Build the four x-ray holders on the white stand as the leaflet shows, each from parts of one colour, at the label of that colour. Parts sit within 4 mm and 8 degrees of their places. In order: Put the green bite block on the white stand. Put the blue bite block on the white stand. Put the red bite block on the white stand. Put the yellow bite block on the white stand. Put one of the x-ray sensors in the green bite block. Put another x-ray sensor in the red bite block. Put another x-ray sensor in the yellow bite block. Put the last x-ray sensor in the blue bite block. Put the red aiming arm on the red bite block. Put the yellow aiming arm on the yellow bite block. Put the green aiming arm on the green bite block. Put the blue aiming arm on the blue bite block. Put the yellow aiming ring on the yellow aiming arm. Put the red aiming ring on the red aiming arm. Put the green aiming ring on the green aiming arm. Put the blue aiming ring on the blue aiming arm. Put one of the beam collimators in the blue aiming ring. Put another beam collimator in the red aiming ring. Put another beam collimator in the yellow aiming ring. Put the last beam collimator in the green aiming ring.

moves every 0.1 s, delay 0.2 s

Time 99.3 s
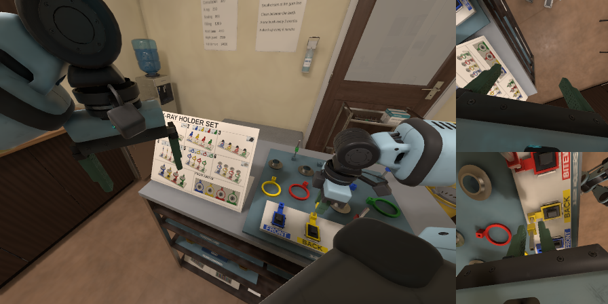C535 R568601319500600500461500408024e635535282 L461553303500600500410500456110e405532261

R501458509500500501506
R505472527
R508486544499499500500
R509495551
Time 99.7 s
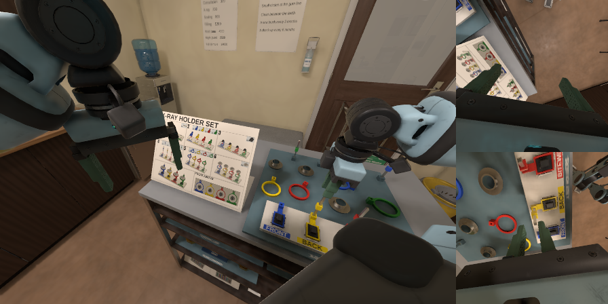C535 R570585325499600501461500408024e635536283 L461553303500600500410501456110e405532262

R509499552
R509500552e476542533
R509501551e475525530
R508502552e476511527
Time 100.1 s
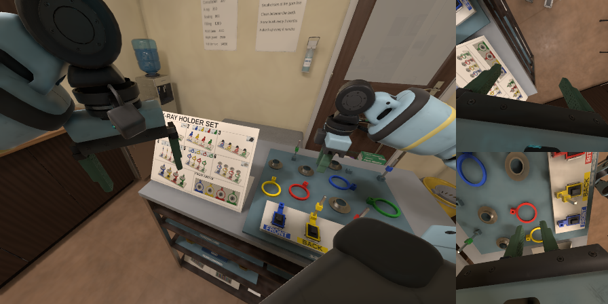C535 R574583347499600499462499408030e627555298 L461553303500600500410500456110e405532261

R508503552e475504526
R509504553501499499500e475498524
R509506552e473493525
R509506552e468495526
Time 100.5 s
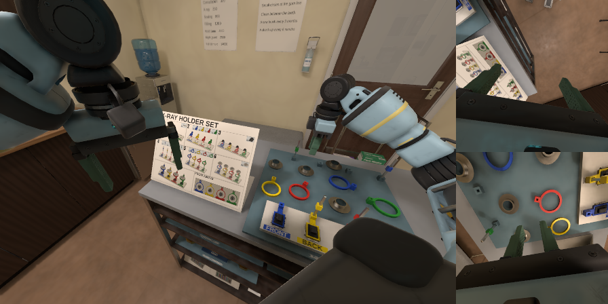C535 R578584370499600499463499407030e616558309 L461553303500600500410500456110e405532261

R508507550e465496525
R507510544
R507511540
R505517531
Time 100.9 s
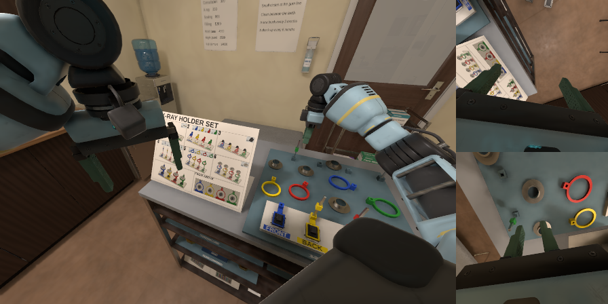C535 R582587391499600499463498407030e601555320 L461553303500600500410500456110e405532261

R503527521
R503529512
R501525505
R500516501
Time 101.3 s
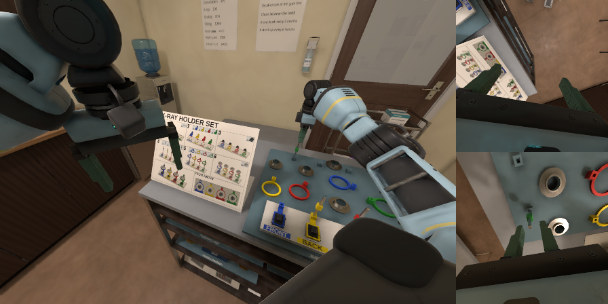C535 R584597400500600499463499407030e591555325 L461553303500600500410500456110e405532261

hold
hold
R500501500
R500505500
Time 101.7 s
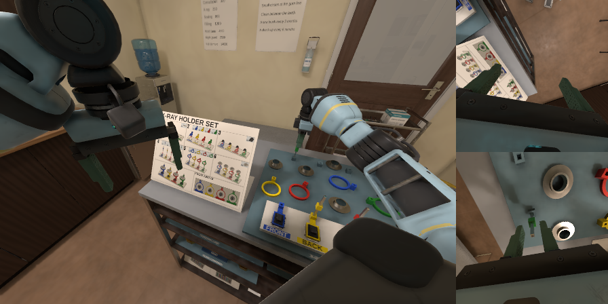C535 R584601401500600500463500407030e591557325 L461553303500600500410500456110e405532261

R500509500500501500500
R500513500
R500515500
R500513500
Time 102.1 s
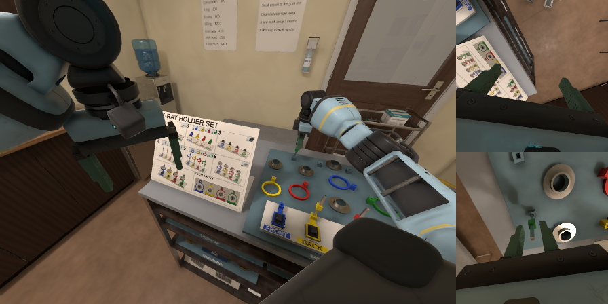C535 R584605400500600500462500407030e591559324 L461553303500600500410500456110e405532261

R500509501
R500505500
R500502500
hold
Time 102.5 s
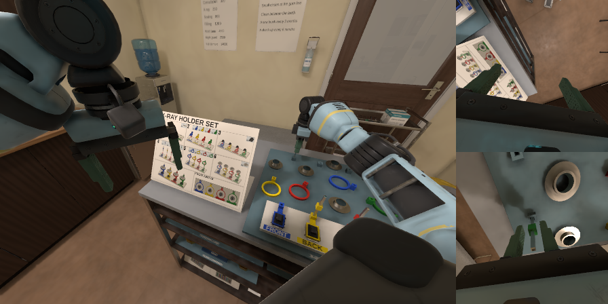C535 R584609401500600500462500407030e591561324 L461553303500600500410500456110e405532261

hold
R500500500500500499478
hold
R500500500500500500500
R500500500
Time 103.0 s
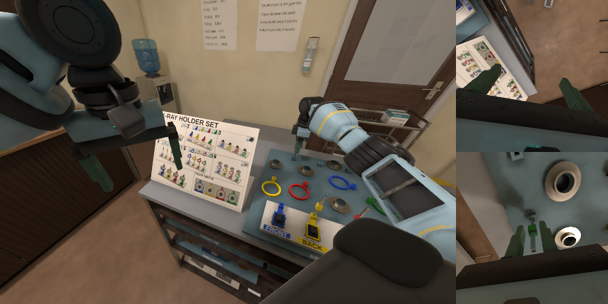C535 R584609401501600500462500407014e591561324 L461553303500600500410500456110e405532261

hold
R500500500500500500494
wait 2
R500487500
R500475497
R504474485
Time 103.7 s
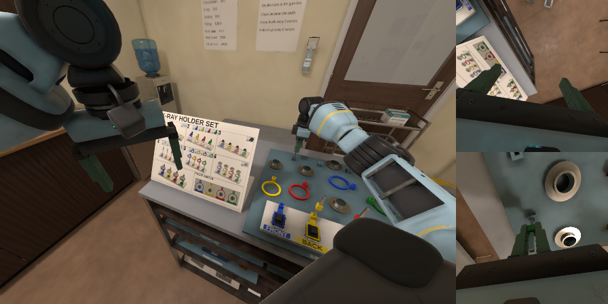C535 R584609401501600500462500407013e591560324 L461553303500600500410500456110e405532261

R509480473
R513485463e546500474
R515488455
R516491450
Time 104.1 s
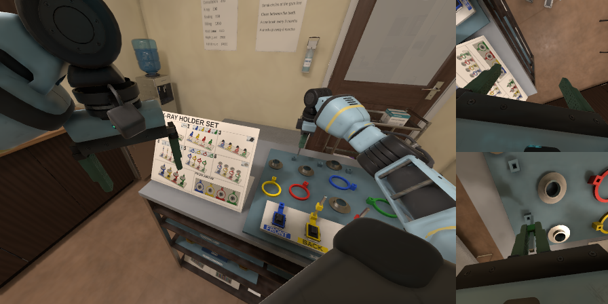C535 R586598392501600501462501407013e605559317 L461553303501600500410501456110e405532261

R516493447
R516495447
R516496447
R516496447
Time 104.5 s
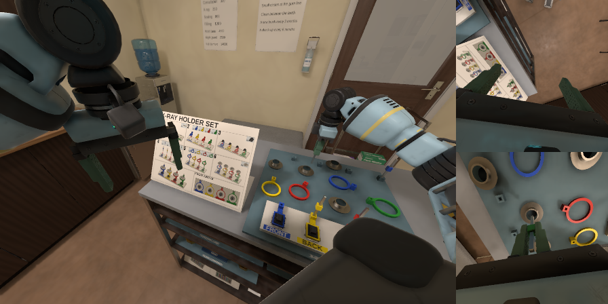C535 R593595370501600501462501407013e626554299 L461553303501600500410501456110e405532261

R516497447
R516498447e520464449
R516499447
R516500448
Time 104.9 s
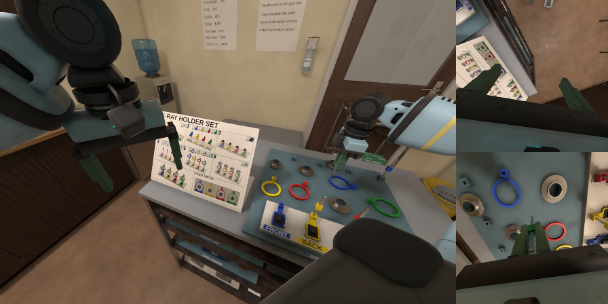C535 R600593347501600500462501407013e638537277 L461553303501600500410501456110e405532261

R517501447
R516501448
R516502448e499484443
R515503451e496490445
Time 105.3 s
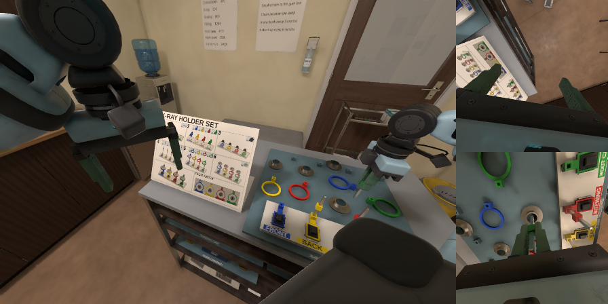C535 R607593324501600500462500407013e640525253 L461553303501600500410501456110e405532261

R514505456e493492451
R511507465e492495462
R507509478
R504508490
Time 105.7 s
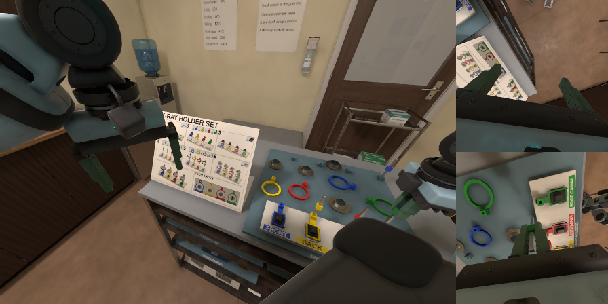C535 R613595303500600500462500407013e637521231 L461553303501600500410501456110e405532261

R502504497
hold
hold
hold
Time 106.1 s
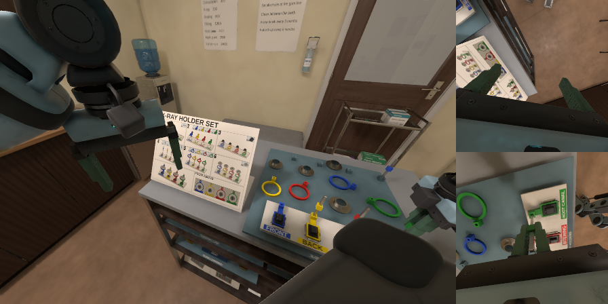C535 R614597299500600500462500407013e637521228 L462553303500600500410500456110e405532261

R500502500
R500504500
R500504500
R500504500
R499505500
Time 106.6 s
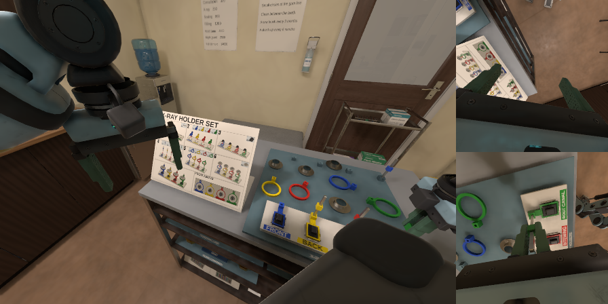C535 R615599299500600500462500407013e637521229 L462553303500600500410500456110e405532261

R499505500
R500505500
R500505500
R501504500
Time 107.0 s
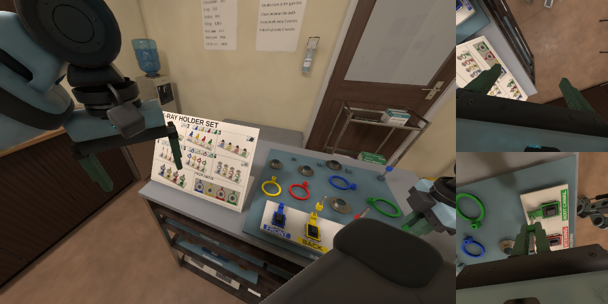C535 R614601299500600500462500407013e637521229 L462553303500600500410500456110e405532261

R501504500
R500505500
R500505500
R500505500
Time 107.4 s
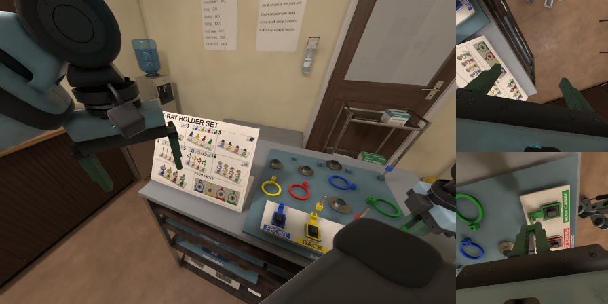C535 R615603299500600500462500407013e637522230 L462553303500600500410500456110e405532261

R500504500
R500503500
hold
hold
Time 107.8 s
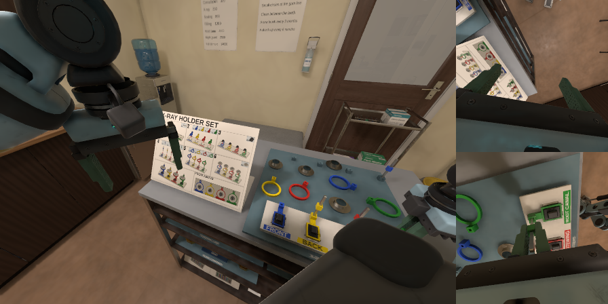C535 R615604299500600500462500407013e638522231 L462553303500600500410501456110e406532261

R500500500
hold
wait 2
R500500500500500500511
hold
